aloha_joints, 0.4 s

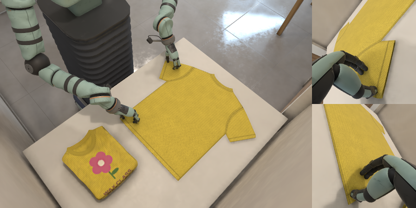R joints 15 19 -19 87 50 -67 1, 461 -164 13, 0 0 -100, 81 58 0, 37, tips 13 15 105, 18 64 105, 3 65 105. L joints 17 45 -55 110 23 -71 84, 374 185 13, 0 0 -100, -100 9 0, 38, tips 12 -14 104, 18 -64 105, 3 -65 105. Torso joints 340. Base. Camera 861 -428 996, -33 36 -87, 69 73 4
[0.297, 0.786, -0.967, 1.916, 0.393, -1.232, 1.474, 0.47, 0.012, -0.014, 0.104, 0.018, -0.064, 0.105, 0.003, -0.065, 0.105, 0.254, 0.331, -0.329, 1.526, 0.878, -1.161, 0.018, 0.45, 0.013, 0.015, 0.105, 0.018, 0.064, 0.105, 0.003, 0.065, 0.105, 0.340, 0.000, 0.000, 0.000]

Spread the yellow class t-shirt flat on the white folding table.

[0.305, 0.780, -0.968, 1.897, 0.396, -1.221, 1.467, 0.00, 0.015, -0.045, 0.096, 0.017, -0.043, 0.100, 0.004, -0.052, 0.102, 0.264, 0.324, -0.332, 1.507, 0.871, -1.156, 0.016, 0.00, 0.015, 0.043, 0.097, 0.018, 0.043, 0.101, 0.003, 0.053, 0.103, 0.340, 0.000, 0.000, 0.000]
